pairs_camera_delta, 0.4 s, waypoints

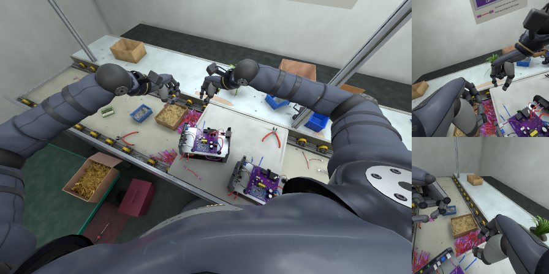R -11 -163 587, -43 58 69, -33 -81 48, 9, tips 15 30 125, 16 65 126, 6 44 74, -10 40 66, -22 39 60. L -109 -146 524, 37 43 82, -25 90 -36, 0, tips 18 -36 106, 19 -54 108, 7 -45 65, -10 -41 58, -22 -41 53. Base. Head -13 60. Camera 729, 0 -51 -86

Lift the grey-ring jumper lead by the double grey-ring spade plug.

R: position x=+0 y=+0 z=+0 grip=+1 thumb thumb_x=+0 thumb_y=+0 thumb_z=+0 index index_x=-1 index_y=+0 index_z=-1 middle middle_x=+0 middle_y=+0 middle_z=-1 ring ring_x=+0 ring_y=+0 ring_z=+0 little little_x=+0 little_y=+0 little_z=+0 | L: position x=+23 y=-12 z=+5 rotation rx=-1.4 ry=+12.6 rz=-17.2 thumb thumb_x=+0 thumb_y=-3 thumb_z=-1 index index_x=+0 index_y=+2 index_z=-2 middle middle_x=+0 middle_y=+0 middle_z=+0 ring ring_x=+0 ring_y=+0 ring_z=+0 little little_x=+1 little_y=+1 little_z=+1 | base forward=+0 left=+0 turn_left=+0.0
